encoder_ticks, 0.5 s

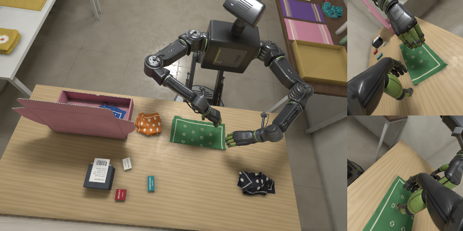R joints 98 42 -97 101 116 -57 -38, 445 -78 110, 1 -1 -100, 1 100 -1, 48, tips 15 15 124, 21 78 125, 4 78 125, -12 79 121, -27 81 109. L joints 97 25 -97 66 128 -67 -57, 557 59 121, 0 1 -100, 1 100 1, 48, tips 14 -16 125, 21 -79 126, 4 -78 126, -12 -79 122, -28 -81 109. Torso joints 328. Base. Camera 910 -339 1082, -43 5 -90, -9 99 10
3165,2530,947,3202,3372,1399,1619,48,15,15,124,21,78,125,4,78,125,-12,79,121,-27,81,109,3153,2334,944,2795,3499,1287,1402,48,14,-16,125,21,-79,126,4,-78,126,-12,-79,122,-28,-81,109,328,0,0,2048

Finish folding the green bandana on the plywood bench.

3130,2409,903,3163,3318,1494,1677,48,15,15,124,21,79,125,4,79,125,-13,79,122,-27,81,109,3103,2283,915,2777,3485,1363,1398,48,15,-15,125,21,-79,126,4,-78,126,-12,-79,122,-28,-81,109,328,0,0,2048
